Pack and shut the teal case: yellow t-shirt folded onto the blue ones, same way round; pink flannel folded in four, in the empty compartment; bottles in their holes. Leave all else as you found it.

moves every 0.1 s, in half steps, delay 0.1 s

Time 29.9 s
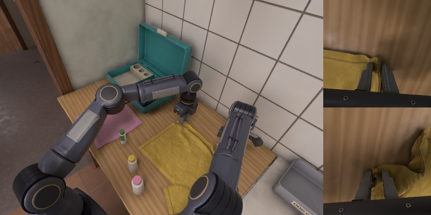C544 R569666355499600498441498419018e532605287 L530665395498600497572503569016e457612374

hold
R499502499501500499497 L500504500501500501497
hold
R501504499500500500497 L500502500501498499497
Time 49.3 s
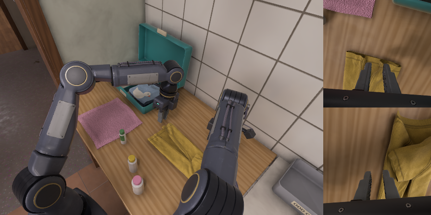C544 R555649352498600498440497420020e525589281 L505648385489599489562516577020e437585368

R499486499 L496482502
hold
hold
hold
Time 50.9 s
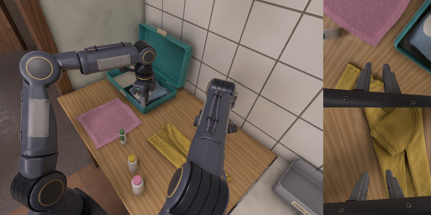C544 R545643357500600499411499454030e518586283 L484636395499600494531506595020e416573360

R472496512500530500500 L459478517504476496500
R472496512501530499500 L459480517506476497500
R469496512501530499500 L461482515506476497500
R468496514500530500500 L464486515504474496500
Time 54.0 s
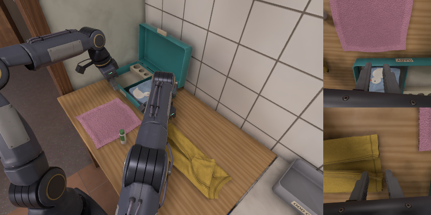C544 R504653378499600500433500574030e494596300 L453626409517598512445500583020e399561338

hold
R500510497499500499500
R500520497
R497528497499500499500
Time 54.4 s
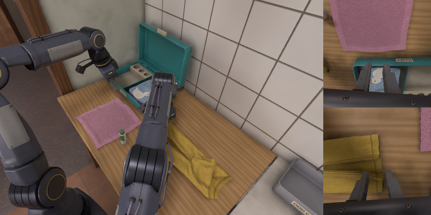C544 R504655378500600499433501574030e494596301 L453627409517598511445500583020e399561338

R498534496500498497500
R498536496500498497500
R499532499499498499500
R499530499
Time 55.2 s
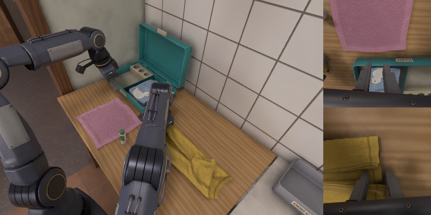C544 R504666378502600497432504573030e494599302 L453626409517598512445500583020e399561338

hold
R500500497500500500497
hold
R500502497
R499502499500500500497
hold
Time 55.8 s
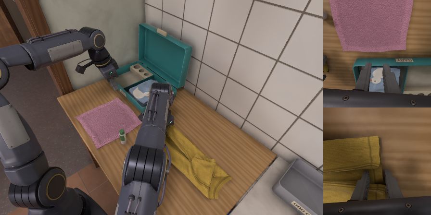C544 R504666378503600497432504573025e493599302 L453626409517598512445500583020e399561338

R499502499501500501497
hold
R500502497500500500497
hold
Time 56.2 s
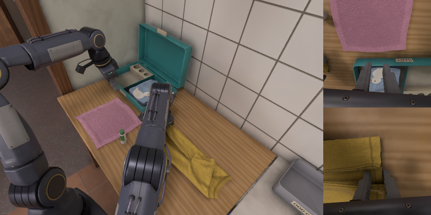C544 R504666378503600497432504573020e494599302 L453626409517598512445500583020e399561338

R497502497500500500497
hold
R500502497501500501497
R500502497
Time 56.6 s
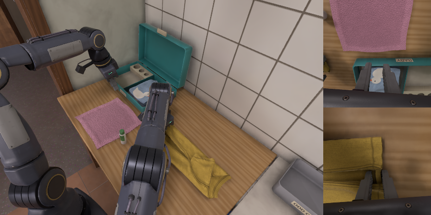C544 R504666378503600497432504573015e493599302 L453627409517598511445500583020e399561338

R500502497500500500497
hold
R499502499500500500497
hold
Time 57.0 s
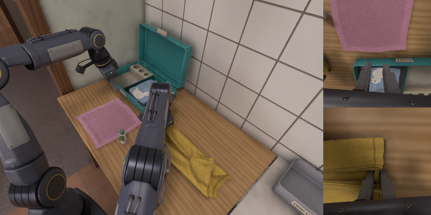C544 R504666378503600497432504573008e493599302 L453626409517598512445500583020e399561338

R498502496501500501497
hold
hold
hold
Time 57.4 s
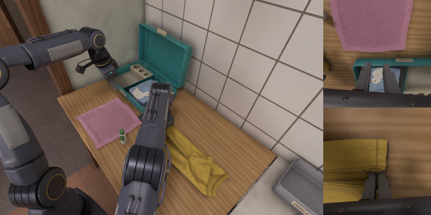C544 R504666378502600498432503573003e494598302 L453626409517598511445500583020e399561338

hold
R500502497500500500496
R500498497
R501486496
R504472493499500499504
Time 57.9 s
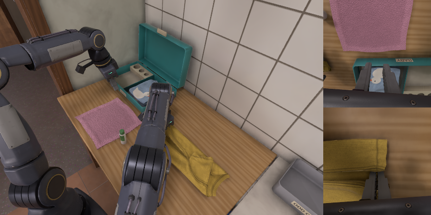C544 R504665378503600497432504573003e494598302 L453627409517598511445500583020e399561338

R507462490
R510458487499500499500
R512454484499500499500
R514454483499500499500
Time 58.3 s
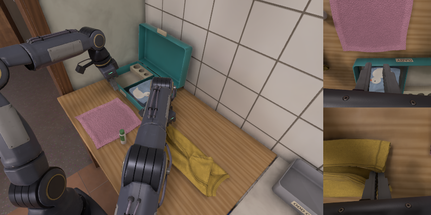C544 R506656376504600496432505573003e494595300 L453626409517598512445500583020e399561338

R516454480
R520454475
R525454471501500501500
R527454468504500504500
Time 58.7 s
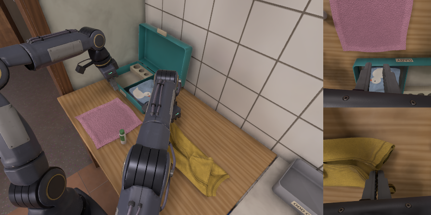C544 R511646371504600496432505573003e496589296 L453626409517598511445500583020e399561338

R530458465504500504500
R533462462504500504500
R534468461506500505500
R533474459507500507500
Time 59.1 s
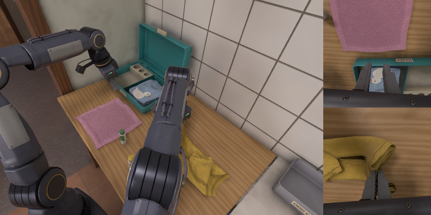C544 R518638364500600500432500573003e501580287 L453626409517598511445500583020e399561338

R531480461509500508500
R531482464510500510500
R530486465510500512500
R530488465509500511500
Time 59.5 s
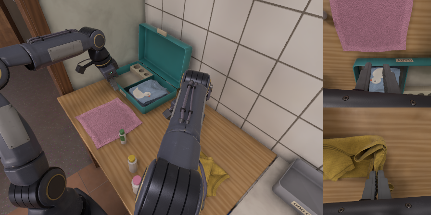C544 R525635356493599507432490573003e507573276 L453626409517598511445500583020e399561338

R527490468510500510500e517482464
R525492471509500508500
R522494474507500507500
R518496478506500505500
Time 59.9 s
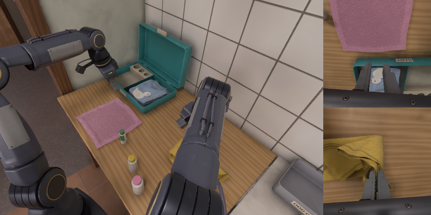C544 R530633350486598514433481572003e511570269 L453626409517598511445500583020e399561338

hold
R501498496
hold
hold
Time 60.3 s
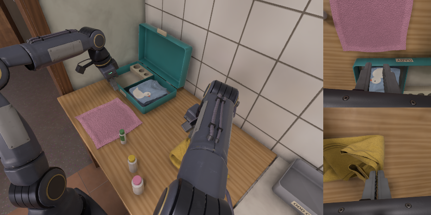C544 R531633349485598515433479572003e512569267 L453626409517598511445500583020e399561338

hold
hold
hold
hold
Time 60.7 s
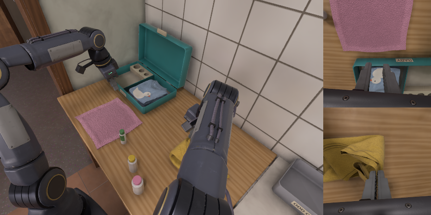C544 R531633349485598515433479572003e512569267 L453626409517598511445500583020e399561338

hold
hold
hold
hold
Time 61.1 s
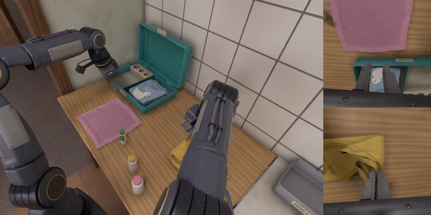C544 R531633349485598515433479572003e512569267 L453626409517598512445500583020e399561338

hold
hold
hold
hold
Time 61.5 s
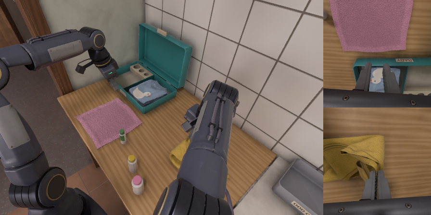C544 R531633349485598515433479572003e512569267 L453626409517598512445500583020e399561338

hold
hold
hold
hold
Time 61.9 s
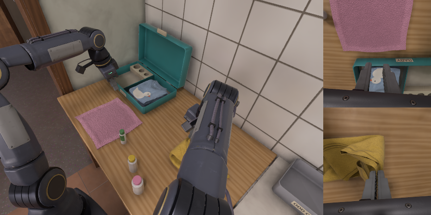C544 R531633349485598515433479572003e512569267 L453626409517598512445500583020e399561338

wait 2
R503500494506500503500
R507500490509500505500
R511502486510500510500
R512504484512500511500
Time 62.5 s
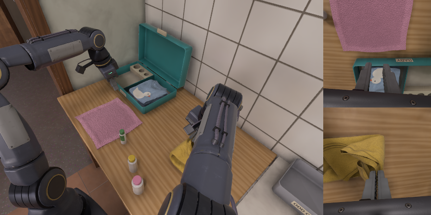C544 R533634347481596519434473570003e514569264 L453626409517598511445500583020e399561338

R515506484513500512500
R515508481515500514500
R518512478516500515500
R520514475517500516500
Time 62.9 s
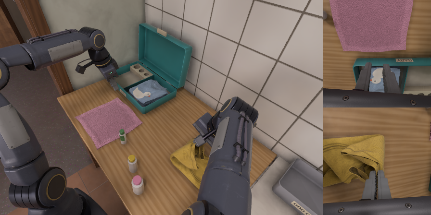C544 R536636344472591529438459567003e519568257 L453626409517598511445500583020e399561338

R520516475516500518500
R522518474516500518500
R522518474517500516500
R522520474516500515500
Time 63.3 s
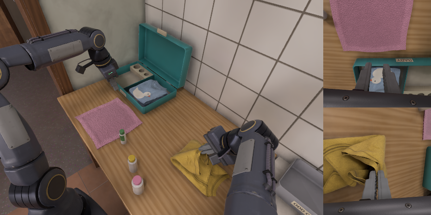C544 R541640339461583541444444561003e526570250 L453626409517598511445500583020e399561338

R520524475516500515500
R520526475515500514500
R519524477513500512500
R519526477513500512500
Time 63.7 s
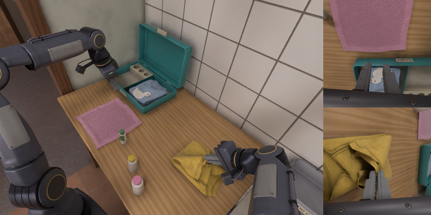C544 R546646334453573549450432554003e532573245 L453626409517598512445500583020e399561338

R515522481510500510500
R512518484509500508500
R507510490
hold
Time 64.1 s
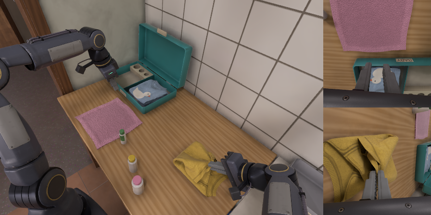C544 R549650331448567554455426549003e537576243 L453626409517598512445500583020e399561338

hold
hold
hold
R504504493
R508512488
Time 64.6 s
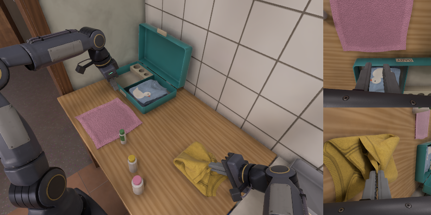C544 R549650330449567553454426549003e537576243 L453626409517598512445500583020e399561338

R512518484499500499500
R514522483
R514522483497500497500
R514524483497500497500
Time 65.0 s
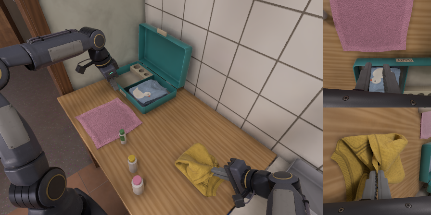C544 R552655327449568552454427550003e538578243 L453626409517598512445500583020e399561338

R511522486497500497500
R508518488497500497500
R504510493497500497500
hold
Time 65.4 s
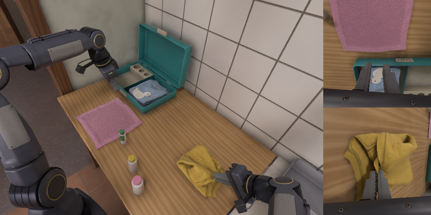C544 R554659325451571551452429552003e539579243 L453626409517598512445500583020e399561338

hold
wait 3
R499498501
hold
hold
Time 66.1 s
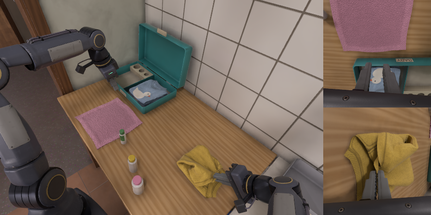C544 R554659325451571550452429552003e539579243 L453626409517598512445500583020e399561338

hold
R500498497500500500517
R501496496
hold
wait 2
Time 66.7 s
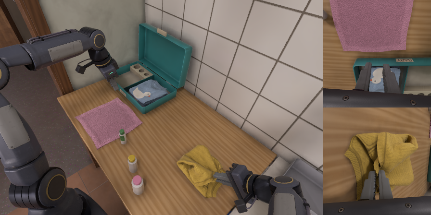C544 R554659325451571550452430552019e539579243 L453626409517598512445500583020e399561338

hold
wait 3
R504500493498500496500
R510500487494500492500
R514500483488500489500
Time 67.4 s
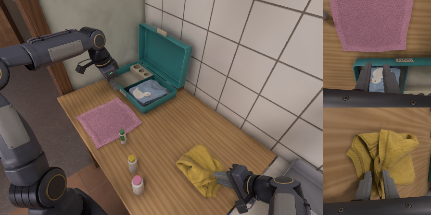C544 R555659324453573549450432554020e538578243 L453626409517598512445500583020e399561338

R515502481485500486500
R518500481484500485500
R519500480483500484500
R515500481484500482500
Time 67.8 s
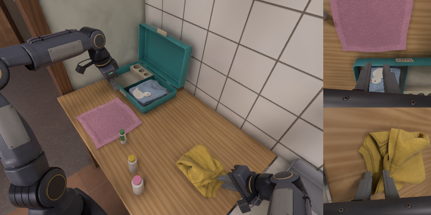C544 R559660320461583540443445561020e535575245 L453626409517598512445500583020e399561338

R512498484484496482500
R511488488485490481500
R510480493488484481500
R510468493491480480500
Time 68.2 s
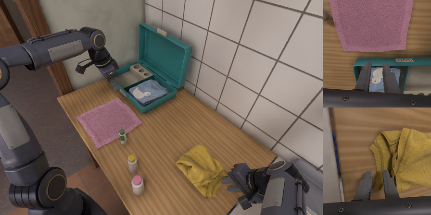C544 R562658318472592528432460562020e531572247 L453626409517598512445500583020e399561338

R511460494491480480500
R510454498491482483500
R510454501491484483500
R508458500494486486500
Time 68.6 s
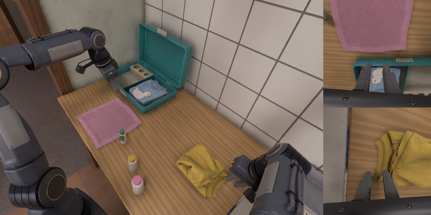C544 R565648317481597518420475554020e527570249 L453626409517598512445500583020e399561338

R506466500495490490500
R503480500497494494500
hold
hold
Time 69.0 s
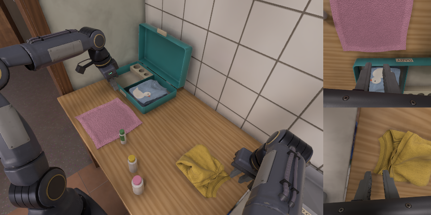C544 R565644318485598515416480550020e526569249 L453626409517598512445500583020e399561338

R500498497
R500498500501498499520 L501498496500498500520
R499494504500484497500 L508498488
R495492511500470494500 L516500480501500499500
R495490514500464494500 L522502474
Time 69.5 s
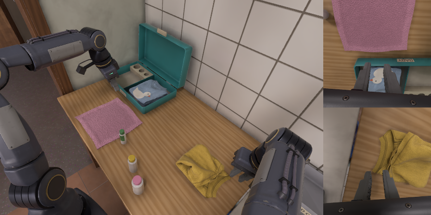C544 R565643319486598513410482540032e526570250 L455627407517598512444500583038e399561337

R495490514500462494500 L522500474501500499500
R495492514500462494500 L522500474501500499500
R493492516500462494500 L522502474
R493494513498464493500 L522502474501500499500
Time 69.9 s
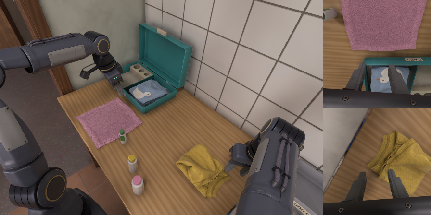C544 R564641323487599509402486512040e527572254 L460627402518598513444500583040e399560335

R493494513500464494500 L522502474
R493492516500464494500 L522502471500500497500
R493494516500462494500 L523502472501500496500
R491494516500462494500 L522502474
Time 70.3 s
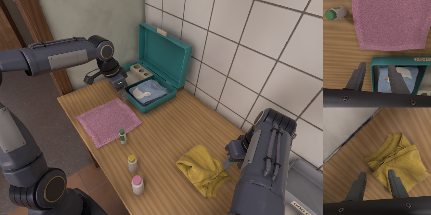C544 R563640326489599505402490485040e527574257 L465628396520597513444500583040e398560333

R492496514501464493500 L523504472
R492496514501464493500 L525504474501500499500
R491494516500462494500 L523504472
R491496516498462493500 L522504474501502499500
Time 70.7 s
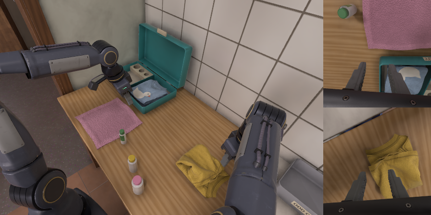C544 R561639330493600502410495457040e527575260 L470629391521597514444500583040e399559333

R491496516500464494500 L522504474
R491496516500464494500 L523504472501500499500
R491498516500462494500 L526504472
R488498516500462494500 L526504472501500499500
